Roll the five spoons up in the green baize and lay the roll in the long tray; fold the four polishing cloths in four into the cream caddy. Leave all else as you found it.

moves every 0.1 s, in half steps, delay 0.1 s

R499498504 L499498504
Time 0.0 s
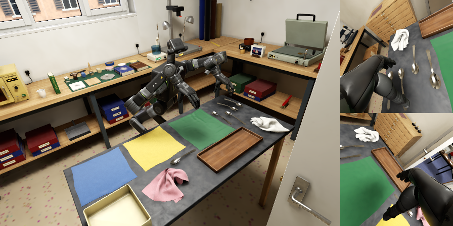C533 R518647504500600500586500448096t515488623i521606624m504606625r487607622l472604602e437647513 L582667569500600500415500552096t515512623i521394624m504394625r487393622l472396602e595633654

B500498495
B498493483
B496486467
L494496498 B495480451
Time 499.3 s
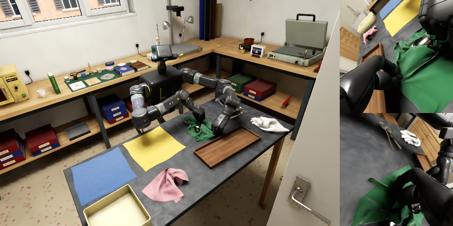C533 R536698533500600500598500482000t515542623i524553624m508554625r490543556l478542551e449657490 L559700498500600499581501559000t516451622i525449624m506451624r490457556l478458551e587663585

R501494513
R501494513498500499500
R503496514
R503498514
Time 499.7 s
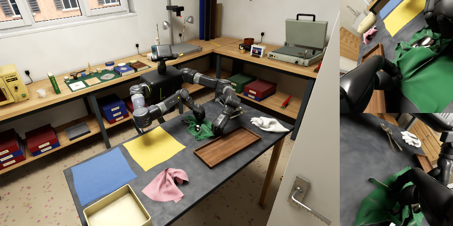C533 R536697536500600500598500482000t515542623i524553624m508554625r490543556l478542551e451657490 L559700498500600499581501559000t516451622i525449624m506451624r490457556l478458551e587663585

R501498513i497489496m497486493
R501496513
R501496513
R503496514t504523489m500485491
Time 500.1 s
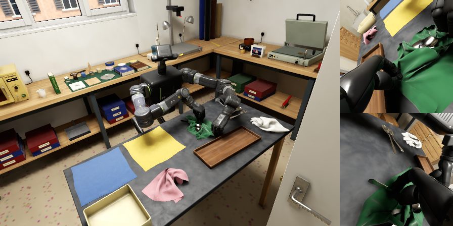C533 R537697538500600499598500482000t514543623i524552625m505555626r490543556l478542551e453656491 L559700498500600499581501559000t516451622i525449624m506451624r490457556l478458551e587663585

R503496514
R503496514
R501496513
R501498513
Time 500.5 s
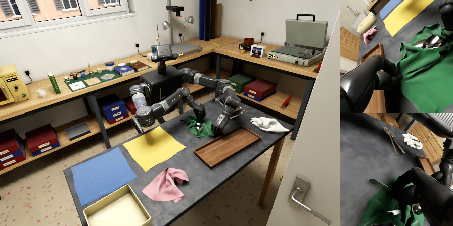C533 R537697540500600499598500482000t514542623i524552625m504554625r490543556l478542551e455656492 L559700498500600499581501559000t516450622i525449624m506451624r490457556l478458551e587663585

R501498515
R501496515
R501496515
R503496514
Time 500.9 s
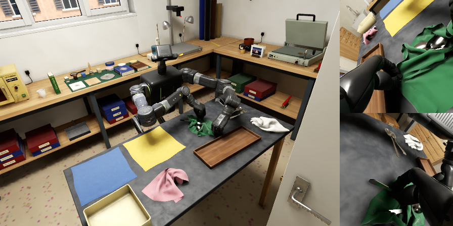C533 R538696543500600499598500482000t513543623i524552625m504555626r490543556l478542551e457656492 L559700498500600500581501559000t516450622i525449624m506451624r490457556l478458551e587663585

R503498516t506523489i496489494
R501498515
R501498515
R501496513
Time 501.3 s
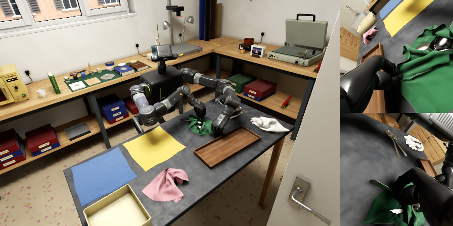C533 R539696545500600499598500482000t513543623i522552624m504555626r490543556l478542551e459655493 L559700498499600500581501559000t516450622i525449624m506451624r490457556l478458551e587663585

R501496509
R500498506
Ri499489495m501484490 L502514501
hold
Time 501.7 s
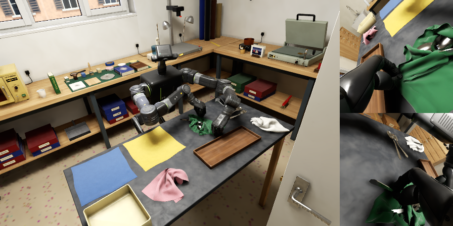C533 R539696547500600499598500482000t513543623i522552624m504555626r490543556l478542551e461655493 L559700498500600500581501559000t516450622i525449624m506451624r490457556l478458551e587663585

L502512501
hold
hold
hold
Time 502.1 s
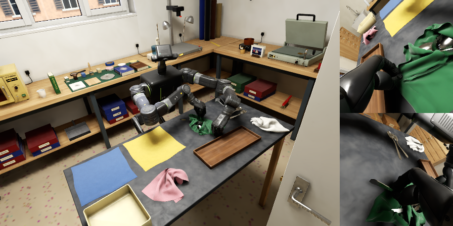C533 R539696547500600499598500482000t513543623i523552624m503555625r490543556l478542551e461655493 L559700498499600500581501559000t516450622i525449624m506451624r490457556l478458551e586663585

hold
Rt506522490m502483490
Rt507525487i498487494m502481488
Rt507529485i497485493m501480487
R499498504
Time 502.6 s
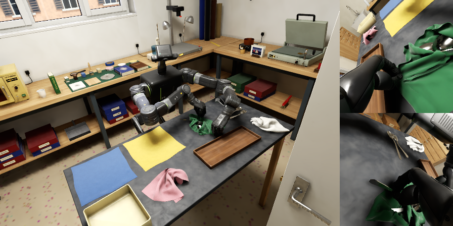C533 R539696547500600499598500482000t513543623i523552624m505555625r490543556l478542551e461655493 L559700498500600500581501559000t516450622i525449624m506451624r490457556l478458551e586663585

R498498506i496485493
R498498506m498481488
R497498507t509529485i501486494
R499498508
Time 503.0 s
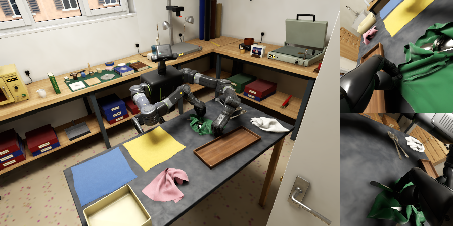C533 R539696547500600499598500482000t510543623i517552624m506554625r490543556l478542551e461655494 L559700498500600500581501559000t516450622i525449624m506451624r490457556l478458551e587663585

R498498510500498500500
R499496508
R496496509
R498498510
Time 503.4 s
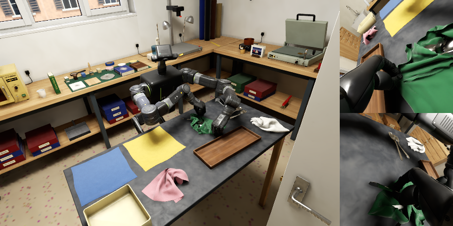C533 R539696549500600499598500482000t512543623i521551624m508554625r490543556l478542551e462655494 L559700498500600500581501559000t516450622i525449624m506451624r490457556l478458551e586663585

R498498510500498500500
R498498512t510530484
R498498512
R498498512500498500500
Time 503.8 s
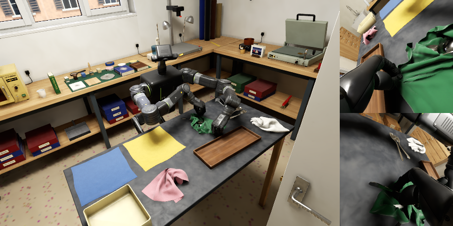C533 R539696550500600499599500483000t512543623i521552624m508554625r490543556l478542551e463655494 L559700498500600500581501559000t516450622i525449624m506451624r490457556l478458551e587663585

R498498512
R497498514
R497496514501498498500
R497496514
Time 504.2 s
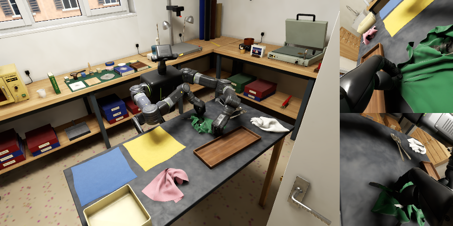C533 R539696551500600499599500484000t512543623i521552624m508555625r490543556l478542551e464655495 L559700498499600500581501559000t516450622i525449624m506451624r490457556l478458551e587663585

R495498513500496500500
R496498509
R499498508
R499498508t511529484m497480487 L502514501
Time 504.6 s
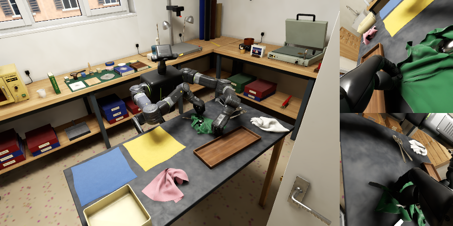C533 R538695553500600499599500486000t512543623i521552624m508554625r490543556l478542551e464655495 L559700498500600500581501559000t516450622i525449624m506451624r490457556l478458551e586663585

R499498508
R497498507500498500500
R499498508e502494501
R498498510e504492501
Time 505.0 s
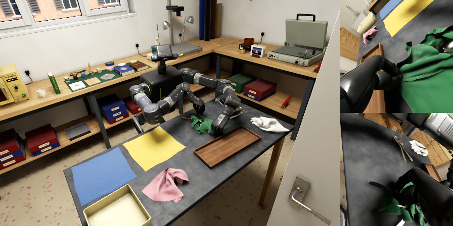C533 R538695554500600499599500486000t512543623i521552624m506555625r490543556l478542551e465655495 L559700498499600500581501559000t516450622i525450624m506451624r490457556l478458551e587663585

R498498510
R496498511500498500500
R496496509
R498496506
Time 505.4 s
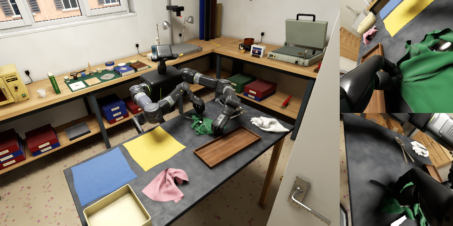C533 R538695556500600499599500487000t512543623i521552625m506554625r490543556l478542551e466654496 L559700498499600499581501559000t516450622i525449624m506451624r490457556l478458551e586663585

hold
R499498502
L502512501
hold
Ri499484492m499482488 L502514501
hold
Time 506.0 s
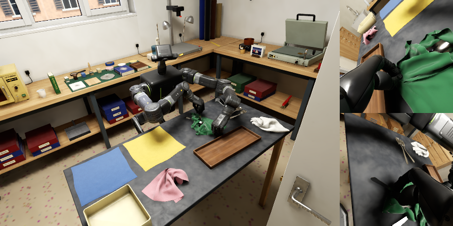C533 R538695557500600499599500487000t513543623i521553625m506553624r490543556l478542551e467653496 L559700498500600499581501559000t516450622i525449624m506451624r490457556l478458551e586663585

hold
R501498503500496500500
R504496506500494500500
R511494511500490500500
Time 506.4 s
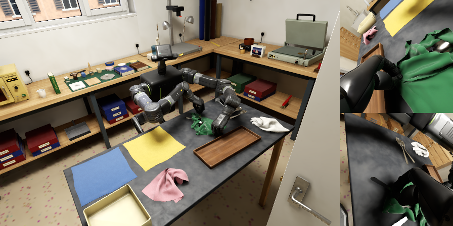C533 R538695557500600499599500488000t514543623i522553625m506553624r490543556l478542551e467653496 L559700498500600499581501559000t516450622i525449624m506451624r490457556l478458551e586663585

R515490512500486500500
R520488516500482500500
R521486519501480498500
R523488519501480498500
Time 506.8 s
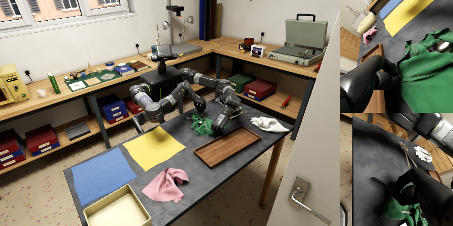C533 R541694559500600499600500497000t514543623i522553625m506553624r490543556l478542551e469653497 L559700498500600499581501559000t516450622i525449624m506451624r490457556l478458551e586663585

R523490517500478500500
R524494515500476500500
R527498514500476500500
R527504512500476500500
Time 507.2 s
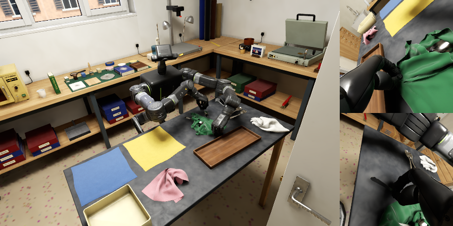C533 R546692563500600499599500514000t514543623i522553625m506553624r490543556l478542551e472654499 L559700498499600499581501559000t516450622i525449624m506451624r490457556l478458551e586663585

R530506511500474500500
R529508509500474500500
R529506509501474498500
R527506508501478498500
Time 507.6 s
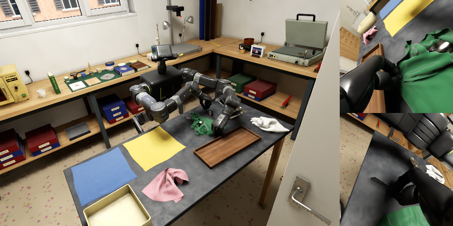C533 R552694565500600499595501531000t514543623i522553625m506553624r490543556l478542551e476656501 L559700498499600499581501559000t516450622i525449624m506451624r490457556l478458551e586663585

R523504507501480498500
R515502506500486500500
R509500504500490500500
R504500501
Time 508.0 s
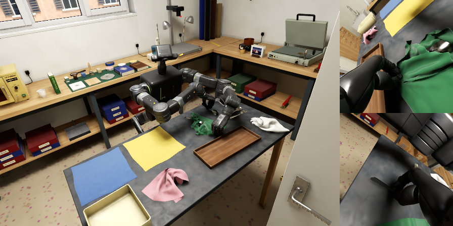C533 R557695566500600499591500542000t514543623i522553625m506553624r490543556l478542551e478658502 L559700498499600499581501559000t516450622i525449624m506451624r490457556l478458551e586663585

hold
hold
hold
Rt508529484m499483489
hold
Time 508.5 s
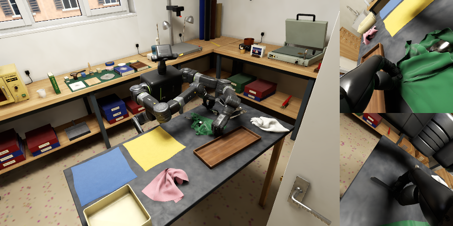C533 R557695566500600499590500544000t514543623i522553625m506553624r490543556l478542551e478658503 L559700498499600499581501559000t516450622i525449624m506451624r490457556l478458551e586663585

R498498499
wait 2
R498498499
R498500499
hold
R498504499
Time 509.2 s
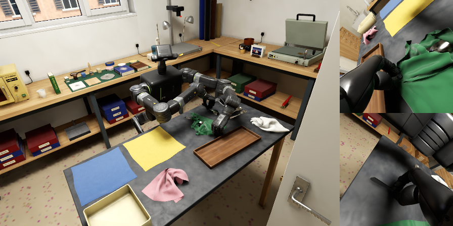C533 R557695566500600499590500544000t514543623i522553625m506553624r490543556l478542551e478658502 L559700498499600499581501559000t516450622i525449624m506451624r490457556l478458551e586663585

R498506499
R498508499
R500508500
R499508502e500498500
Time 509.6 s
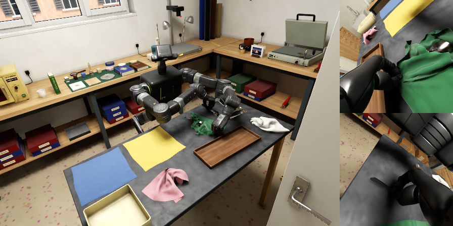C533 R557696566500600499590500544000t514543623i522553625m506553624r490543556l478542551e478659502 L559700498499600499581501559000t516450622i525449624m506451624r490457556l478458551e586663585

R497508501
R498508499
R498506499
R500506500
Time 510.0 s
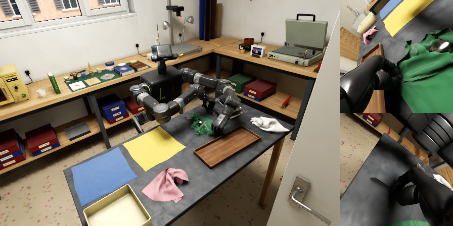C533 R557698566500600499590500544000t514543623i522553625m506553624r490543556l478542551e478660502 L559700498499600499581501559000t516450622i525449624m506451624r490457556l478458551e586663585

R498504499
R498504499
hold
hold
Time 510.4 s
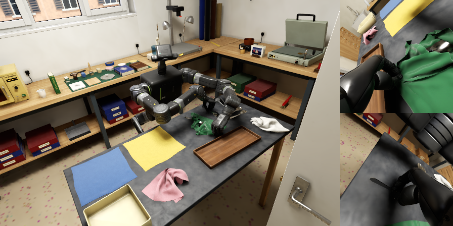C533 R557699566500600499590500544000t514543623i522553625m506553624r490543556l478542551e478660502 L559700498499600499581501559000t516450622i525449624m506451624r490457556l478458551e586663585

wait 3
Rt506523490i498488495m499487493
Rt502508497i500496498m500495498
Rt500499500i500501500m499500500
Rt500499500i500501500m498501500
Rt500499500i499502500m500502500
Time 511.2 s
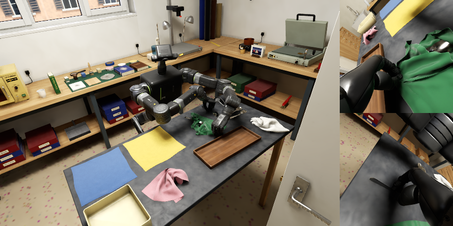C533 R557699566500600499590500544000t514541623i522554625m507554624r490543556l478542551e478660502 L559700498499600499581501559000t516450622i525449624m506451624r490457556l478458551e586663585

Rt500499500i500502500m500502500
Rt500494500i500506500m500506500r500499501l500499501
Rt501486500i501512500m499513500r500499502l500500503
Rt501486500i501512500m500513500r500498506l500499504
